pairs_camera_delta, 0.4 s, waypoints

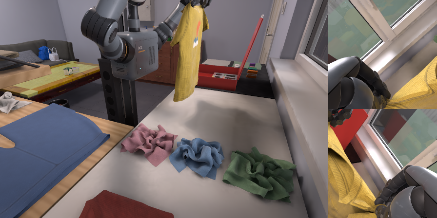R 92 -393 652, -1 88 47, 99 -5 10, 0, tips 18 46 120, 25 60 125, 6 60 125, -13 53 121. L 180 -495 842, -1 88 47, -88 -23 42, 0, tips 15 -49 119, 24 -56 124, 6 -58 125, -13 -51 121. Base. Camera 1199, 0 -88 -47

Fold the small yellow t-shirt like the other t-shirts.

R: position x=+0 y=+0 z=+0 rotation rx=+0.0 ry=+0.0 rz=-0.1 thumb thumb_x=+4 thumb_y=+24 thumb_z=-13 index index_x=-2 index_y=-20 index_z=-9 middle middle_x=+0 middle_y=-12 middle_z=-5 ring ring_x=+0 ring_y=+0 ring_z=+0 | L: position x=+1 y=+0 z=+0 rotation rx=+0.0 ry=+0.0 rz=-0.1 thumb thumb_x=+7 thumb_y=-22 thumb_z=-13 index index_x=-2 index_y=+19 index_z=-9 middle middle_x=+0 middle_y=+10 middle_z=-5 ring ring_x=+0 ring_y=+0 ring_z=+0 | base forward=-1 left=+0 turn_left=+0.0
